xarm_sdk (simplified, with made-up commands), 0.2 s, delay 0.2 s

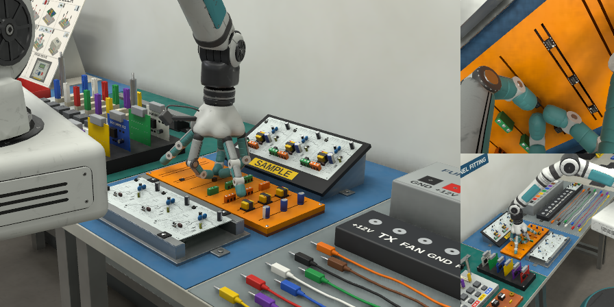R 560 366 7, -7 -2 -100, 98 19 -7, 13, tips 0 -15 130, 112 -37 130, 8 12 130, -9 12 130, -111 -36 131. Base. Camera -56 -691 488, 50 80 -33, 85 -52 1
arm.set_servo_cartesian([560.5, 366.0, 6.5, -176.0, 0.1, 101.3])
arm.set_gripper_position(70)
arm.move_thumb(0.0, -14.6, 129.7)
arm.move_index(111.5, -36.6, 130.4)
arm.move_middle(8.2, 11.7, 130.5)
arm.move_ring(-8.5, 11.8, 130.3)
arm.move_little(-110.7, -36.1, 130.8)
base.move(0.0, 0.0, 0.0)

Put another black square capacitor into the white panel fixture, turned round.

arm.set_servo_cartesian([560.5, 365.7, 4.9, -176.0, 0.1, 101.3])
arm.set_gripper_position(39)
arm.move_thumb(0.0, -13.2, 131.2)
arm.move_index(112.8, -36.4, 129.2)
arm.move_middle(7.2, 9.6, 131.2)
arm.move_ring(-7.1, 10.4, 131.1)
arm.move_little(-111.3, -36.7, 130.2)
